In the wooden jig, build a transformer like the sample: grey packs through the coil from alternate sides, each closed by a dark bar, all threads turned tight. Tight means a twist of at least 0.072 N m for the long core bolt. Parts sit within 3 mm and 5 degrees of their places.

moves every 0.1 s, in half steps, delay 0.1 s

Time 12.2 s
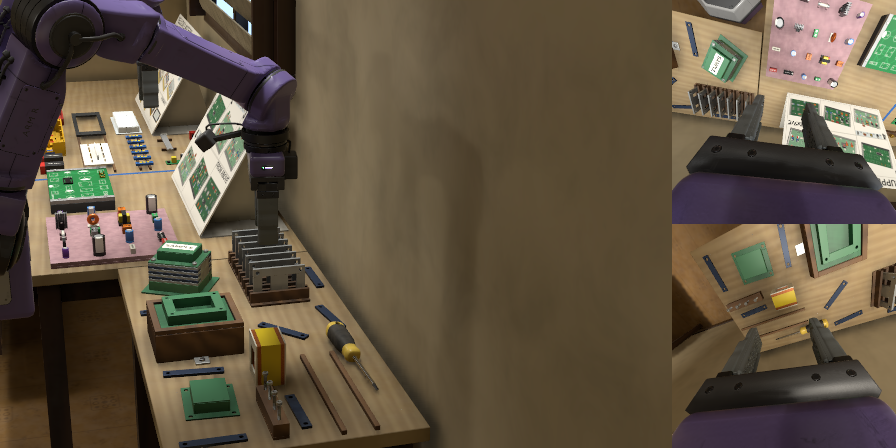C521 R476650626500600500472500596068e420562574 L414634760500600500471500596036e387564683

R500592500500372500500e576548458 L618568464e530516521
R498592500500370500500e578554461 L616568464500502498500e528516528
R498590500500370500500e573560464 L613570466e529518537
R500590500500372500500e569564470 L611576465e539526537
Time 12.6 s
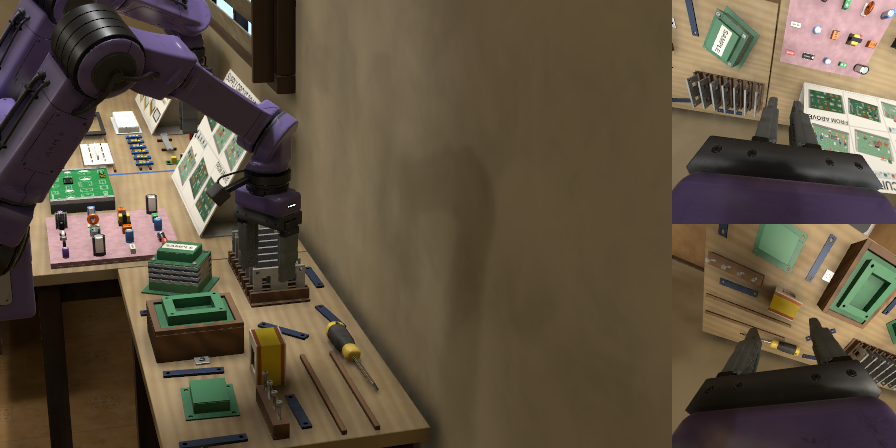C521 R476666626500600500413500549068e434571567 L435646754499600500471500596020e393567687

R500586500500378500500e563564473 L609582467e543532542
R500576502502408500500 L601592471e551542537
R498562500502440500500 L591602474e558554529
R498540500500472498500 L572612478e560562521
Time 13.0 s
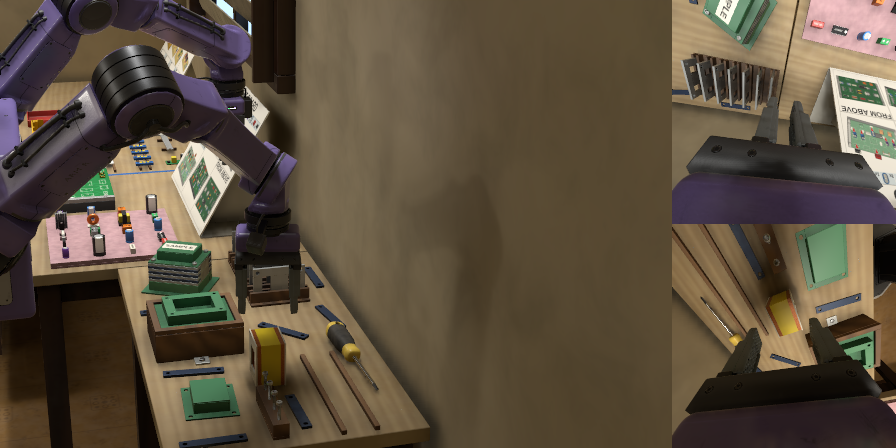C521 R476681626499600500401499484068e444581564 L453661749499600500472500596020e402574694

L554618485e557564519
L531606491
R500500500500500500500 L514586497
L504552500
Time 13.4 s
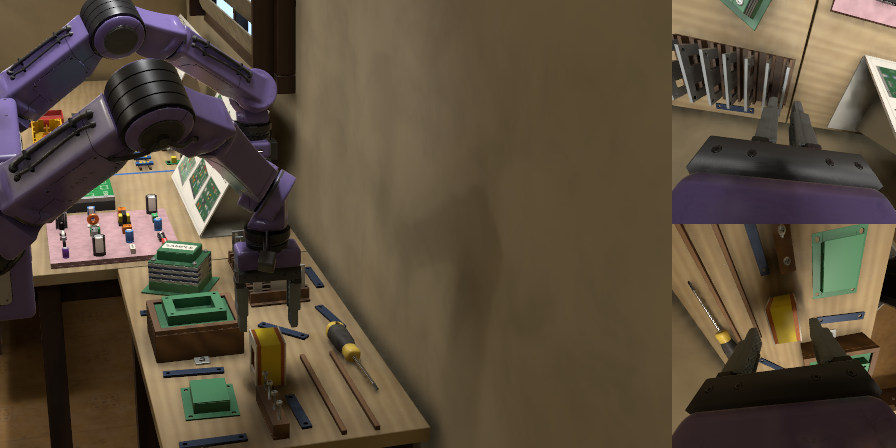C521 R476685626500600499403500476068e444582565 L462681746499600500471500596020e410584697

hold
hold
hold
hold
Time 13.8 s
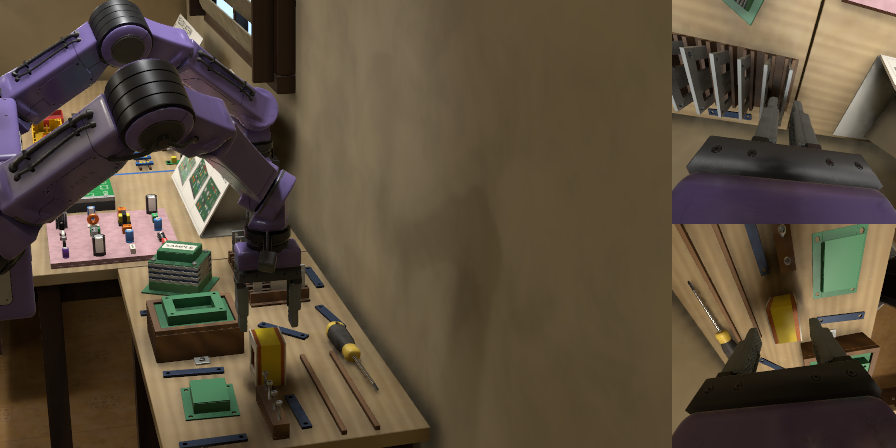C521 R476685626500600500403500476068e445583565 L462686746500600500472500596020e411586697

L500516500
R500504500 L500534502
R498524500 L500548502
R498548502 L502546502500502500500
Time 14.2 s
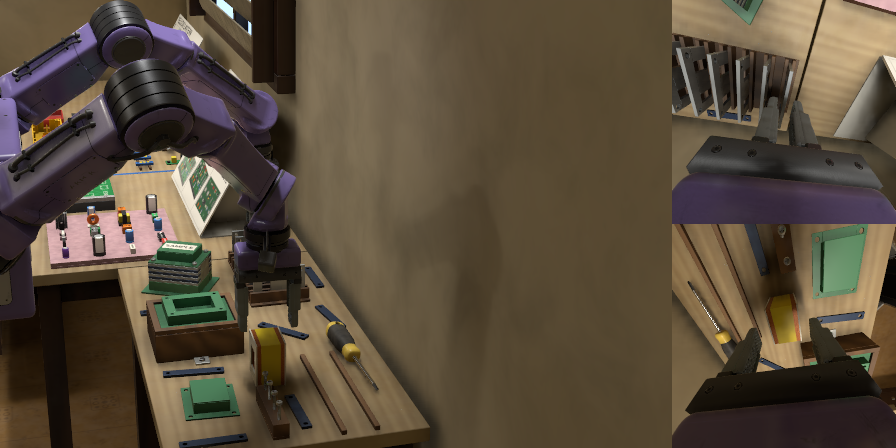C521 R476685626500600500403500476068e445583565 L462689746500600500472500596020e412588699

R498552500502502500500 L500536500
R500542500 L500524500
hold
R498508500500500500500 L498504500
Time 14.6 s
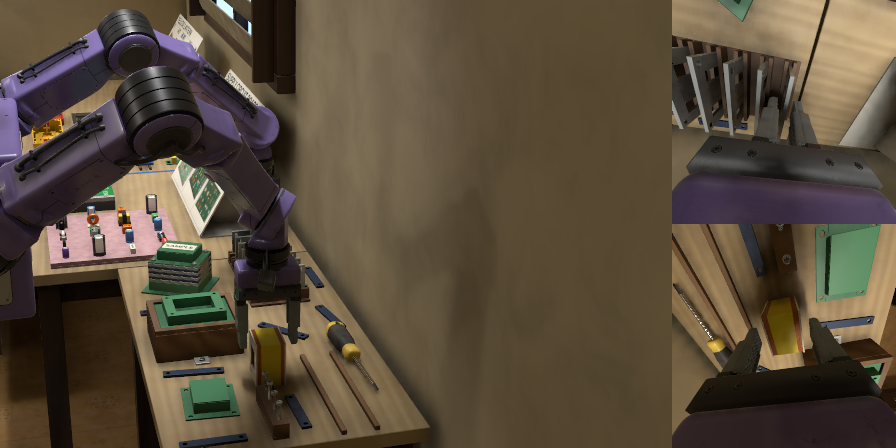C521 R476693627500600500403500477068e447586567 L462695747500600500472500596020e414590700

hold
R500500500500500500460 L500500500500500500480
R500500500500500500460
R500500500500500500460 L500500500
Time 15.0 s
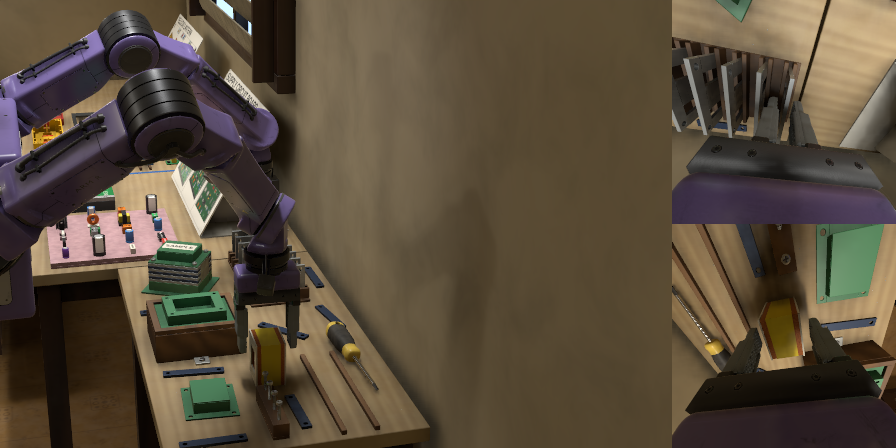C521 R476694627500600500403500477046e447586567 L462695747500600500472500596004e414590700

R500500500500500500490
R500500500500500500490
R500500500500500500490
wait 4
R498474502500510500500 L500482500
R491448507500526500500 L500462500
R472420528500556500500 L500438500e485472483
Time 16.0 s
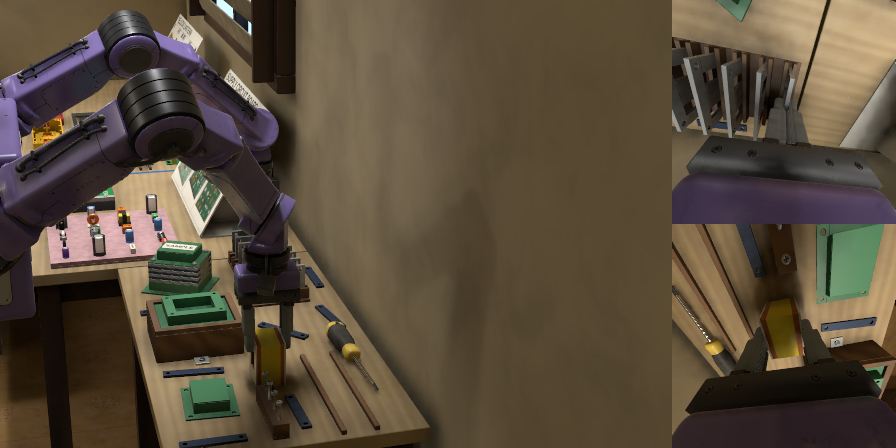C521 R475692627499600500402499480047e446584567 L463694747500600500472500596005e413589699

R446406548500584500500e440428541 L494426496496500500500
R426410568498604498500e426424564 L488420479476500494500
R417420579498610498500 L480424456453500486500
R410434585500612500500 L466438431433500482500
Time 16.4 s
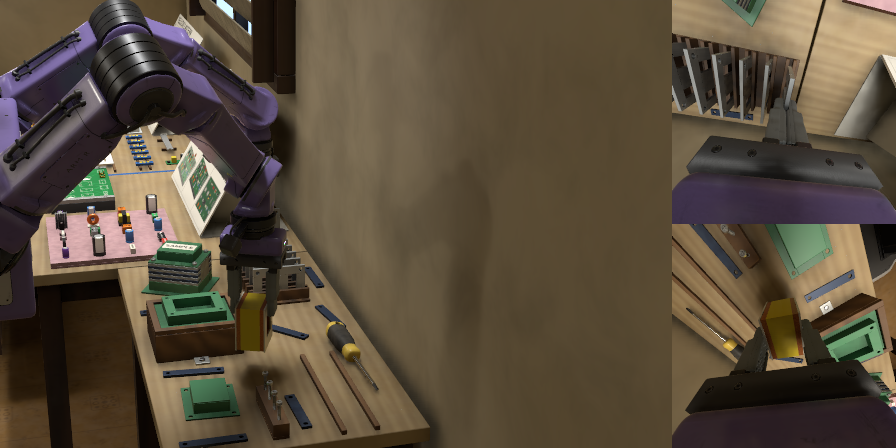C521 R466678635500600500404500530047e434571577 L462682744502600493472507596005e407581701

R408444586500614500500 L453452412423500479500
R406458588500614500500 L447466397420500479500
R411474583500608500500e417478583 L443474391420500477500e425482598
R434504563500580498500e455496560 L443480391420500477500
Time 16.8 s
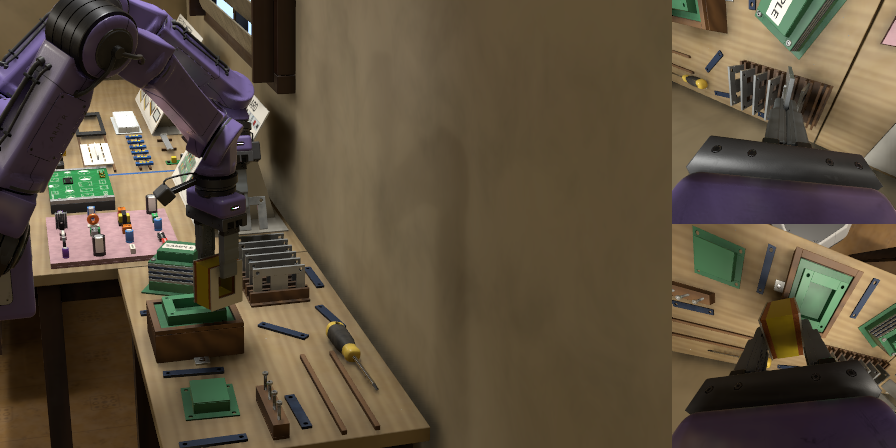C521 R450669650500600499445500583047e418564592 L454674729514586451476551583005e393574717

R463528535500550500500e488508541 L443484393420500477500
R485530513 L443486393420500477500
R496516504502508500500 L441486395420502477500
L440482401420502477500
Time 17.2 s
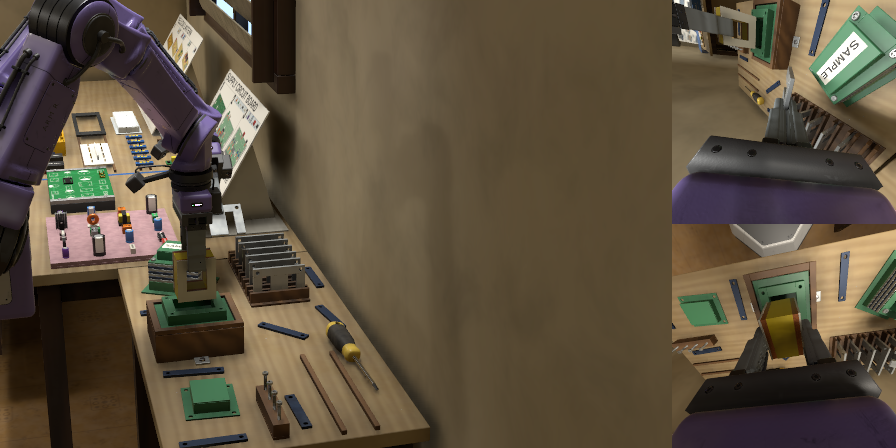C521 R444673656500600499472500596047e416565597 L444672711524552418485586550005e383579735

L440480406423500479500e466584589
L448480425435500482500e478578568
L461484442451500486500
R500496498 L477488466471500491500
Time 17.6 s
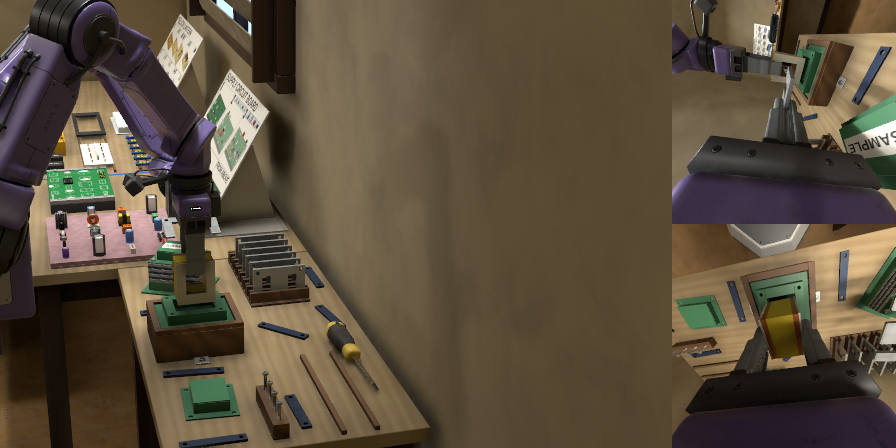C521 R443673656500600500472500596047e416565597 L435669695527510404497600509005e378592748

hold
hold
hold
hold
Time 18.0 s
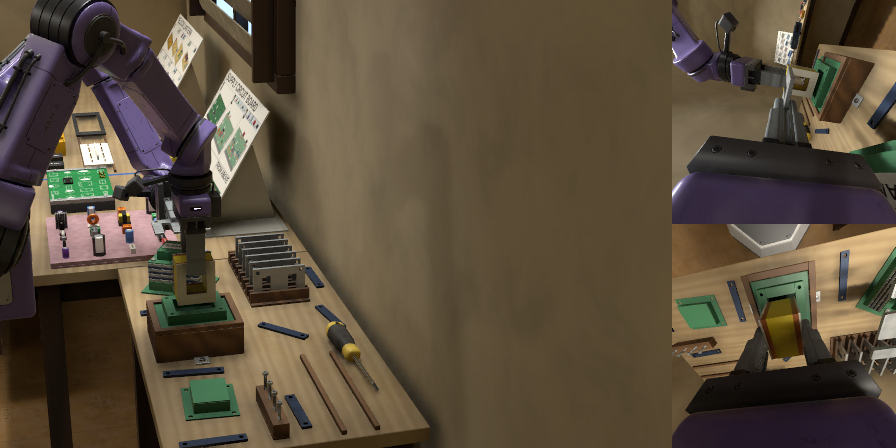C521 R443673656500600500472500596047e416565597 L433668692528500404500600500005e377594750

R498506500
R496518500e514508505
R494526499e522512506
R496526500e522514504
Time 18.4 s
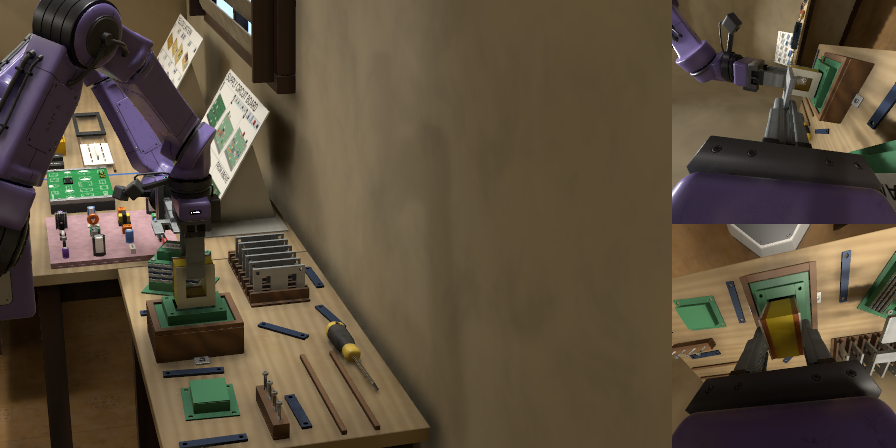C521 R443676656500600500472500596047e418566598 L433668692528500404500600500005e377594750

R498520500e516512505
R500512500
R498504500
R498504500500500500515
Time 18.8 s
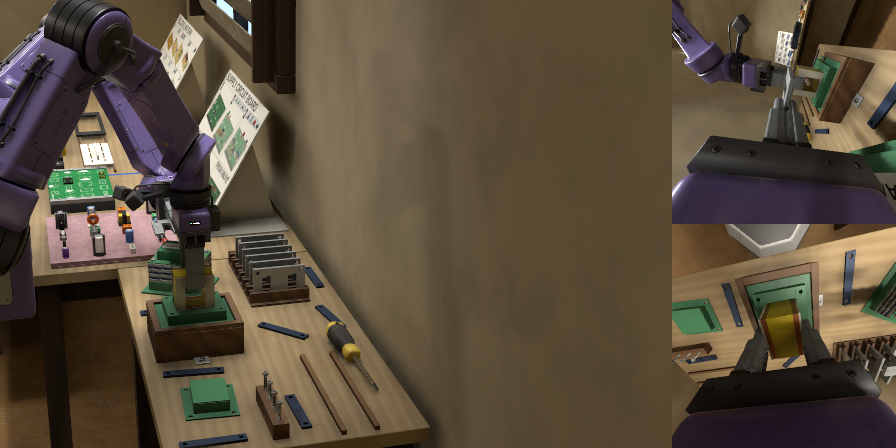C521 R443680656500600500472500596047e420568599 L433668692528500404500600500005e377594750

hold
hold
R500500498
hold
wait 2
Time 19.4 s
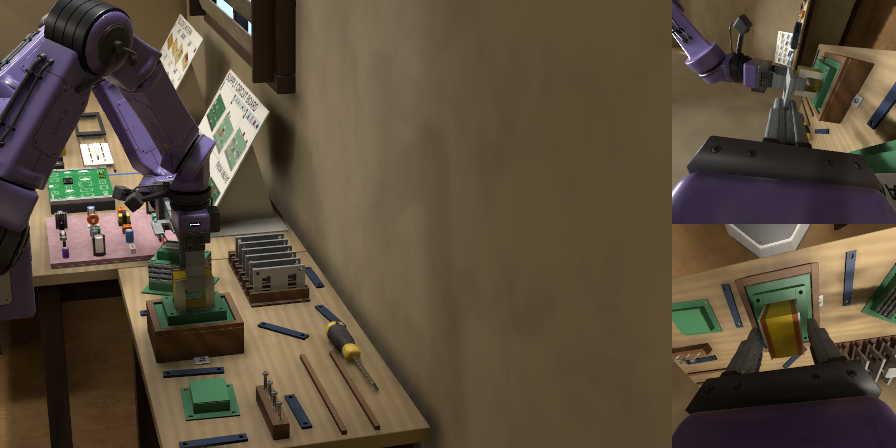C521 R443680656500600500472500596062e420568599 L433668692528500404500600500005e377594750

R500478500
R500454504
R502428522
R503422538e489490487
R501442534e520504480
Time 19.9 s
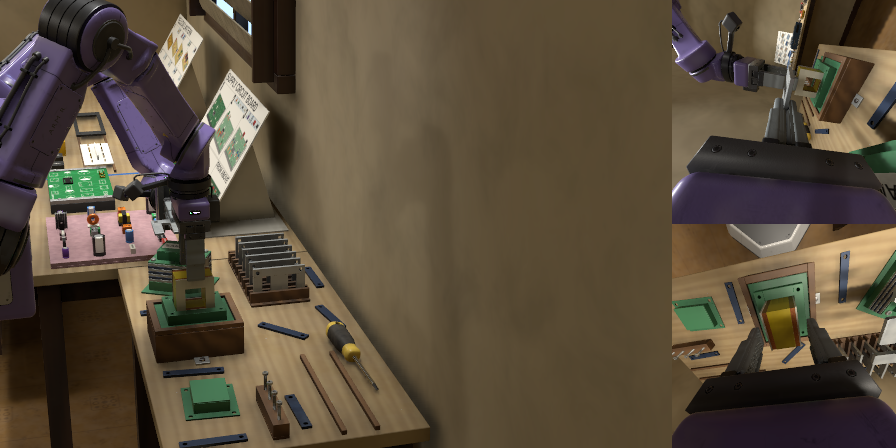C521 R443672658500600500472500596062e418565597 L433668692528500404500600500005e377594750

R500470520e553518466
Re578532457
Re584542455
Re584550455
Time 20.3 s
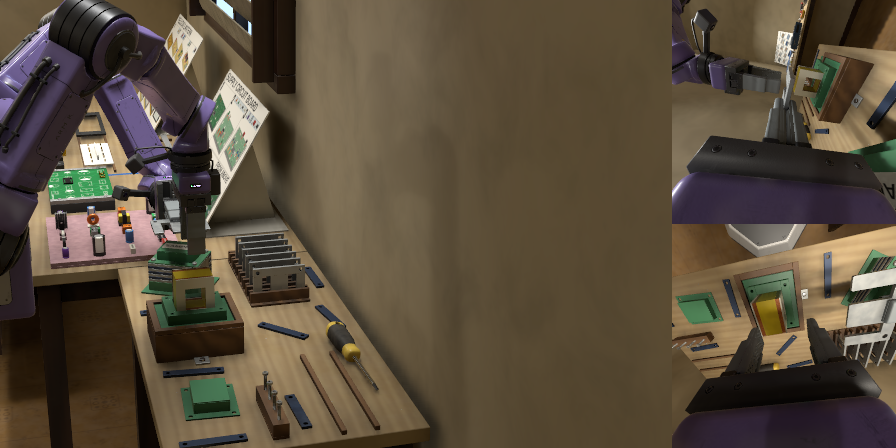C521 R443666662500600500472500596062e429570590 L433668692528500404500600500005e377594749

Re582560459
Re580568461
R503492516500502500514e564564483 L500500500
R506476551e532542525
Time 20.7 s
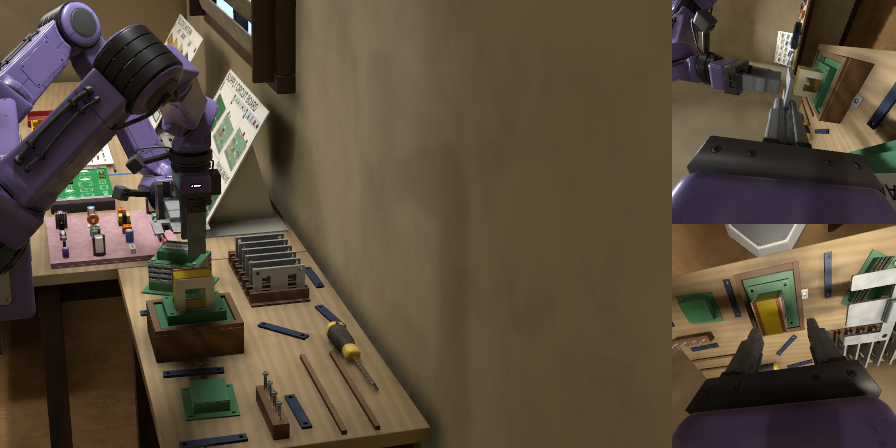C521 R443666662500600500472500596062e442581584 L433668692528500404500600500005e377594749

R507462587e500524566
R507458609e482518591
R506464617e475524600
R506476617e477538602
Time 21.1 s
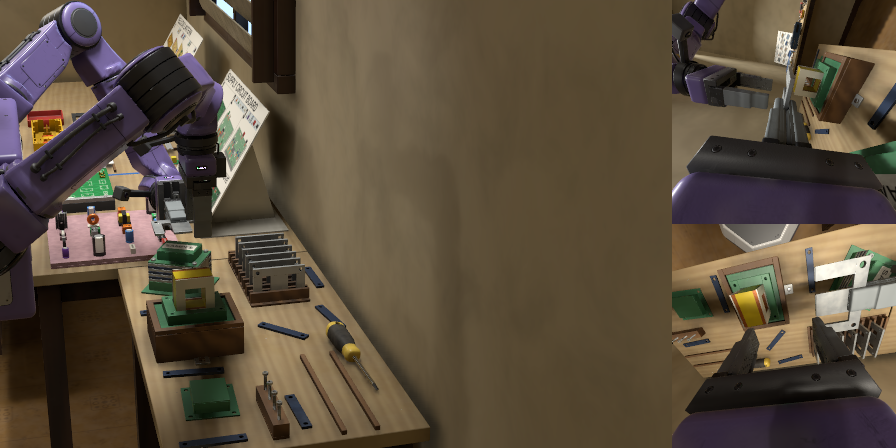C521 R445660677500600499473501596076e441585598 L433668692528500404500600500005e377594749

R506494599e480544591
R504518567e489540561
R501530534
R501524512502498498500
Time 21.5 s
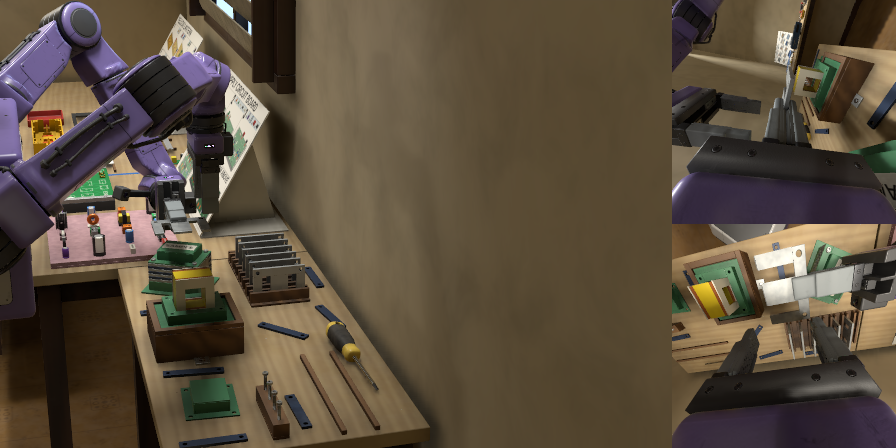C521 R445660692499600499473501596076e439592611 L433668692528500404500600500005e377594750

R500510502
hold
hold
hold
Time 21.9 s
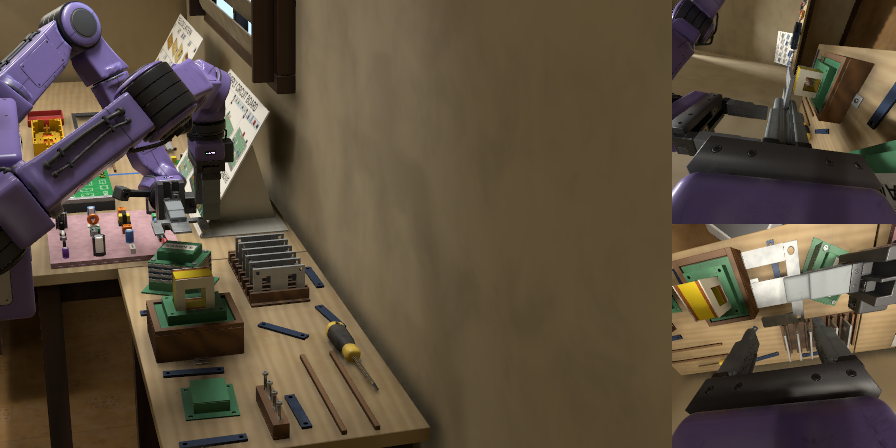C521 R445662693500600500472500596076e439593611 L433668692528500404500600500005e377594750

hold
hold
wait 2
R500518500
R500536500
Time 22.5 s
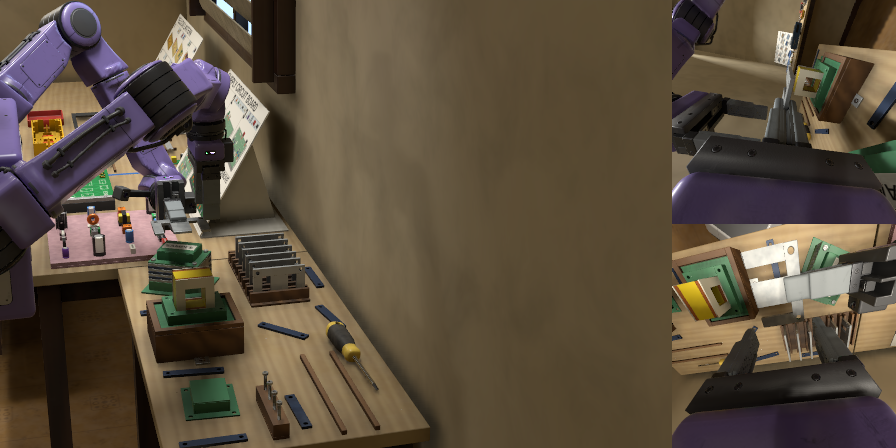C521 R445662693500600500472500596076e439593611 L433668692528500404500600500005e377594750

R500540500
R500530500502500500500
hold
hold
